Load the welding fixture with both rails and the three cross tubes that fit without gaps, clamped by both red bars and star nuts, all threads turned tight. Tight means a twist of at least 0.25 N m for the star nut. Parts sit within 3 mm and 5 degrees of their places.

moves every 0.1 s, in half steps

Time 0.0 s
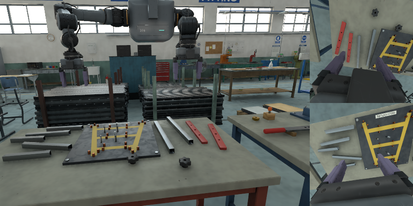C514 R403532474500600500599500513094e373435535 L539523452500600500401500487094e551486540

hold
B499499503
B497497512
B493493525
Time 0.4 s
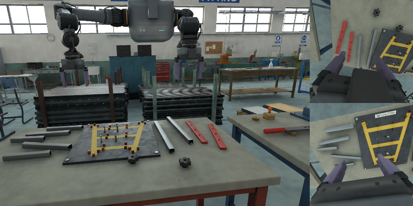C514 R405532473500600500599500515094e374435534 L542523454500600500401500485094e552486542

B490489537
B487486547
B484484556
B483482563
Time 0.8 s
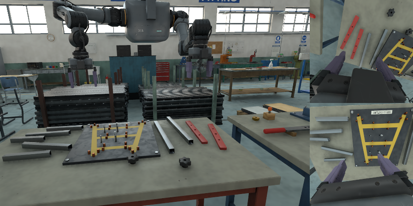C514 R418532466500600500596500528094e379435521 L555523465500600500404500472094e554486554

B482479569
B480478573
B480478574
B480478574
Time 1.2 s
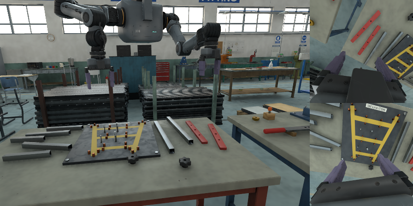C514 R443532458500600500586500551094e390435504 L577523492500600500414500449094e553486575

B481479572
B482480567
B484482561
B486485553
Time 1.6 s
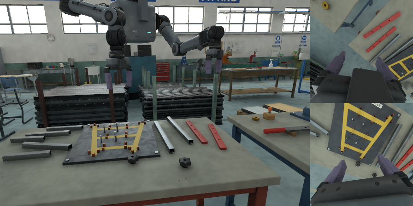C514 R464532456500600500574500567094e404435490 L588523516500600500426500433094e549486594

B488488543
B491491532
B495494520
B498497509
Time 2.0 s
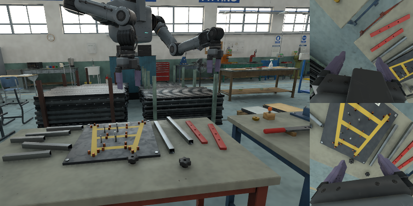C514 R474532457500600500568500574094e412435484 L592523527500600500432500426094e545486602

hold
hold
R517500503500482500500
R536500505500460500500
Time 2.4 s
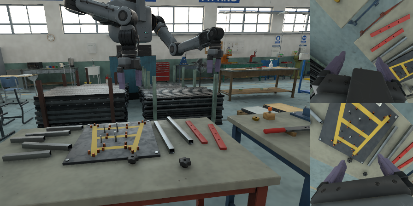C514 R475532457500600500563500577094e413435484 L592523527500600500432500426094e545486603

R560500508500436500500
R577500511500416500500
R588500513500406500500e586488495
R589500511500404500500
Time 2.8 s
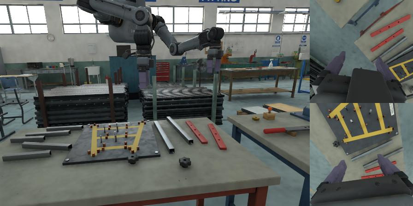C514 R493532460500600500499500600094e428433483 L592523527500600500432500426094e545485603

R591498512500402500500
R590500514500400500500
R591500512498400499500e591486519
R591500512498402499500e592488525
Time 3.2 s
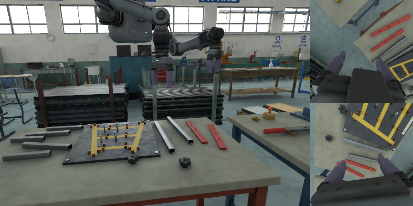C514 R514532462500600500430500571094e449431486 L592523527500600500432500426094e545486603

R591498512500402500500e597490532
R588500513500402500500
R586498512500404500500
R580498510500412500500e584522550
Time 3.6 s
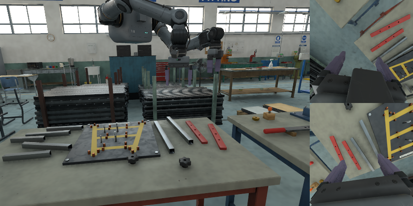C514 R533531465499600500400499505094e470430495 L592523527500600500432500426094e545486603

R562500509498432499500e560528540
R540502507498454499500
R521500501500476500500
hold
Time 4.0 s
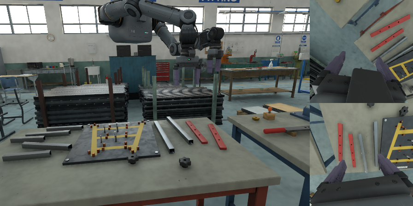C514 R541532466500600500403500475094e481434502 L592523527500600500432500426094e545486603

hold
hold
L505474491493500496500
L509448485486500492500
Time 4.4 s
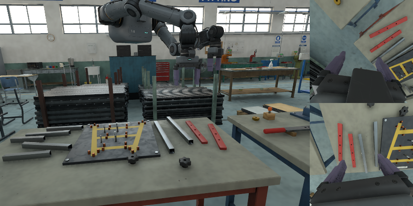C514 R541532466500600500403500476094e481435502 L593519526502600496432499426094e545486603

L512430479481500489500
L511422481479500488500
L509426485481500489500
L507440488485500491500
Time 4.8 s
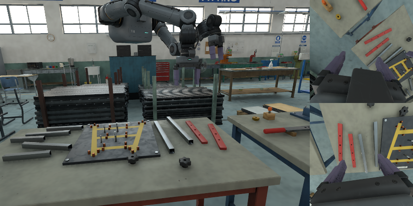C514 R541532466500600500403500476094e481434502 L595503522511598482432494427094e545486602

L503468495490500494500
L501490498
hold
hold
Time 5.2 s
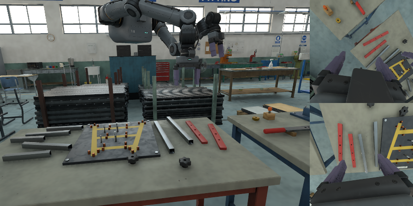C514 R541532466500600500403500476094e481434502 L595500522513597479432493427094e545486603

hold
R500506500 L500506500
R500516500e497514498 L500516500e498514499
R499526502e495526497 L499528502e499528497
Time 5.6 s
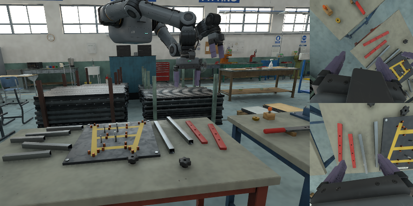C514 R541534466500600500403500476094e481436502 L595503522513597479432493427094e545487603

R499536502e497534498 L499538502e501538498
R500542500e500542500 L500542500e500542500
R500552500e502550501 L502552501e499544502
R500548500e502546501 L500548500e499542502
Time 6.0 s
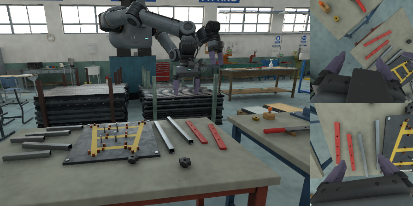C514 R541545466500600500403500476094e481445502 L595513522512597479432493427094e544496603

R500544500e500542500 L500544500e500540500
R501540498e500540500 L500540500e500540500
R500538500e498538499 L500538500e500538500
R500538500e498538499 L500538500e500538500
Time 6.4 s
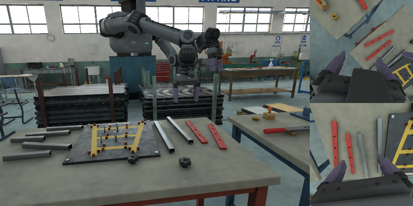C514 R541554466500600500403500476094e481455503 L595522522513597479432493427094e544505603

R501538498e498538499 L500538500e500538500
R500540500e500540500 L500540500e500540500
R500540500e498540499 L500540500e500540500
R500540500e498542499 L500540500e500540500
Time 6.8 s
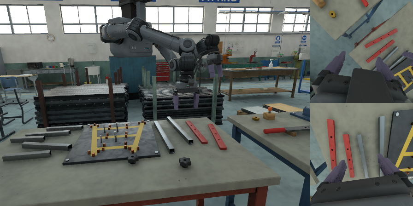C514 R541563466500600500403500476094e481464503 L595531522513597479432493427094e544514603

R500536500e498538499 L500538500e501538498
R500540500e498538499 L500540500e500540500
R500542500e500542500 L500542500e500542500
R500542500e498542499 L499540502e500542500
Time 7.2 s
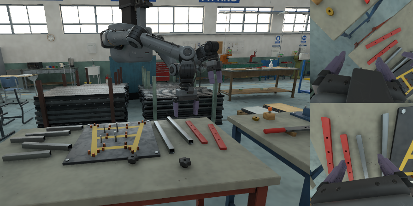C514 R541572466500600500403500476094e481473502 L595540522512597479432493427094e544524603

R500542500e498542499 L500540500e500542500
R500542500e498542499 L500542500e500542500
R500536500e498538499 L500538500e501540498
R500526500e498532496 L500528500e502536497
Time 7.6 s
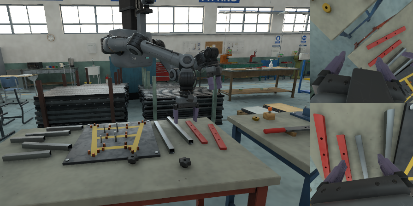C514 R541580466500600500403500476094e481482502 L595549522512597479432493427094e544533603

R501516498 L500516500e502522497
hold
R502502501
hold
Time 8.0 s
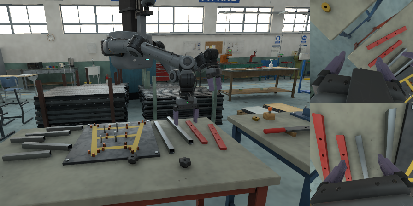C514 R541581466500600500403500476094e481484502 L595550522513597479432493427094e544536602

hold
L500502500
R499502502500500500493
R495508516
R490514536500500500478
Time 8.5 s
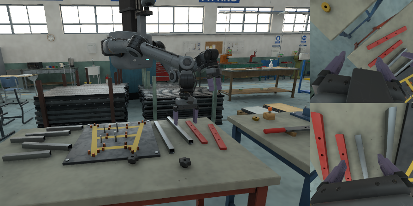C514 R540582468500600500403500476094e480484501 L595550522513597479432493427094e544536602

R486522564
R481528579501500498462
R479530586
R480528581500500500483
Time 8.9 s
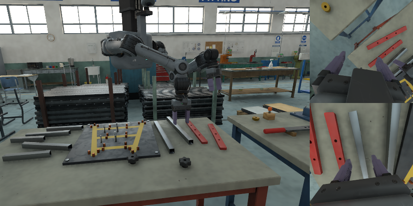C514 R536588484500600500403500476056e472484496 L595550522512597479432493427094e544536602

R485522561
R491514539
R494508518
hold
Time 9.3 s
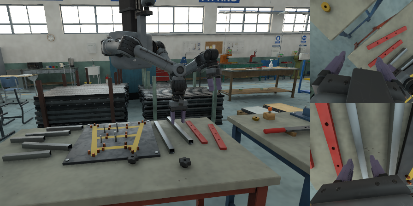C514 R534591493500600500403500476050e470485494 L595550522512597479432493427094e544536602

hold
R500502500
R500520500
R500538500e512520507
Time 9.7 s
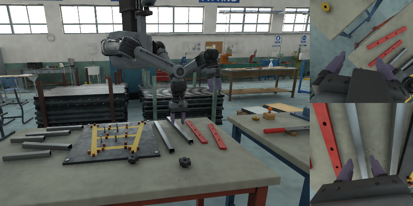C514 R534593493500600500403500476050e470487495 L595550522513597479432493427094e544536602

R502544501e513522510
R503540499500500500460e513524510
R501524498500500500460e506514506
R500508500500500500460
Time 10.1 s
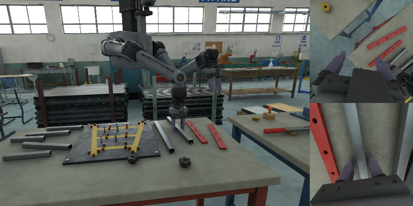C514 R534601493500600500403500476037e473491497 L595550522513597479432493427094e544536602

R498500499500500500460
R500498500500500500470
hold
R500496500
R501478498
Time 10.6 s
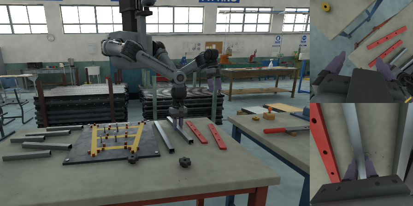C514 R534601493500600500403500476025e473491497 L595550522513597479432493427094e544536602

R501452498
R498424496
R488406493500502500500
R455416482500508500500
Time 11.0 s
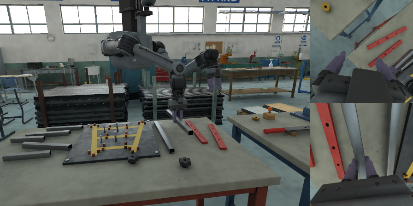C514 R534589493500600500403500476025e468482493 L595550522513597479432493427094e544536602

R420442471500512500500
R395470461500514500500e395476461
R386490458502516501500e389482467
R384498457502518501500e387490475
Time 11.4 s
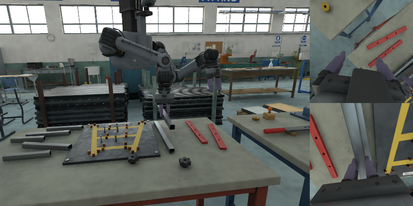C514 R512579485500600500401500487025e446476485 L595550522512597479432493427094e544536602

R384500457500518500500e386498484
R386502458500518500500e388502492
R392508462502516501500e401504499
R420530471502512501500e438514503
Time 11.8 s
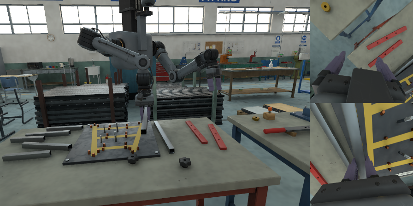C514 R487579476501600500400501500025e422476483 L595550522512597479432493427094e544536602

R450554482500508500500
R477554491
R493542496e500532500
R500522500e501522498
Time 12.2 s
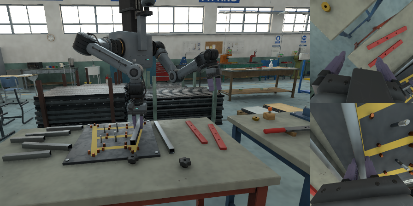C514 R480591473500600500400500504025e418482483 L595550522513597479432493427094e544536602

R500504500e498510499
R501496498500500500500e500500500
hold
hold
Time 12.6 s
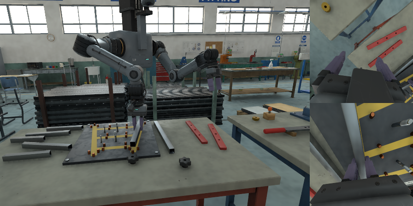C514 R479592473500600500400500504025e418483483 L595550522513597479432493427094e544535603

hold
hold
R500502500
R500508500
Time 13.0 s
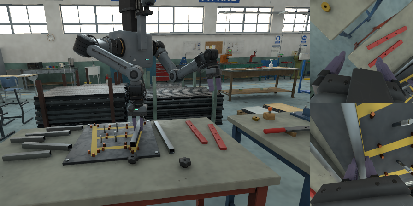C514 R480592473500600500400500504025e418483483 L595550522513597479432493427094e544535603

R499512502
R500512500
R499512497
R499514497
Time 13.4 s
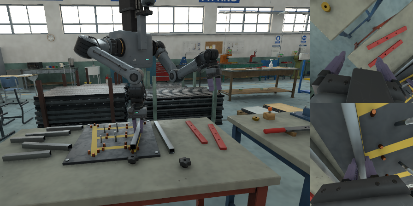C514 R479595473500600500400500504025e419485483 L595550522513597479432493427094e544535603

R500512500
R500510500
R500506500
R500502500
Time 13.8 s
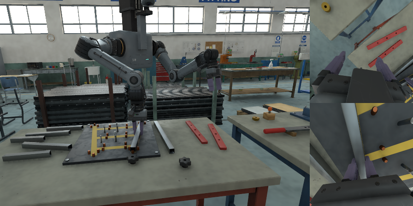C514 R479598473500600500400500504025e420486483 L595550522513597479432493427094e544535603

hold
hold
R501502498500500500515
hold
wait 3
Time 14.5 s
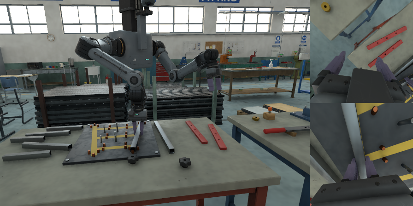C514 R480598473500600500400500504033e420486483 L595550522513597479432493427094e544535603

hold
R497500501
hold
R500488500
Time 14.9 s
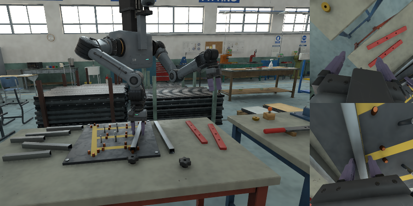C514 R479598473500600500400500504040e420486483 L595550522513597479432493427094e544535603

R500470500
R507448500
R523426500500496500500
R552438498500488500503
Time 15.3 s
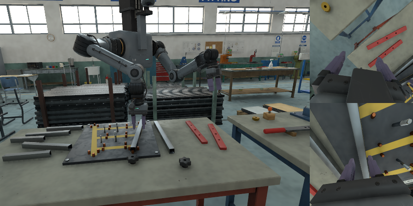C514 R481587473500600500400500503040e418482483 L595550522512597479432493427094e544535603

R586482500499480502500
R606518502499478502504e612506499
R607532503500478500500e616510508
R586530500500480500500
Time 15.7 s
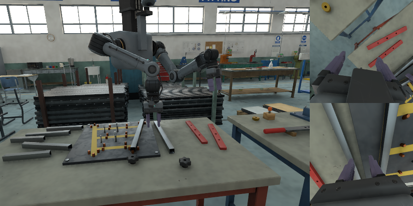C514 R500587473500600500401500489044e439482484 L596550522513597479432493427094e544536603

R558520500500486500500
R533512499500492500500
R514504499
R503502499
